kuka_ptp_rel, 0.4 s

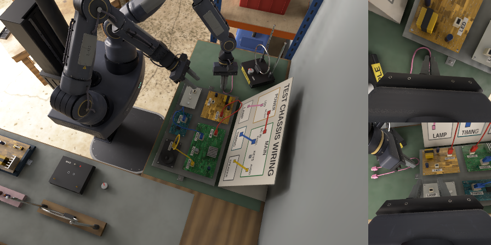R joints -80 65 -29 106 104 -25 133, 432 129 97, 74 0 -67, 0 -100 0, 40. L joints 11 51 -1 86 7 37 90, 555 204 15, 12 -38 -92, -95 -31 0, 2. Torso joints 516. Base. Camera 615 -510 1029, -16 41 -90, 95 31 -3

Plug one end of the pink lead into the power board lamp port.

R: PTP_REL {A1 -0.04, A2 0.00, A3 -0.01, A4 0.03, A5 -0.02, A6 0.00, A7 0.05}
L: PTP_REL {A1 -0.53, A2 -2.12, A3 -0.29, A4 0.44, A5 0.02, A6 1.65, A7 0.44}
L: GRIP(0.0)
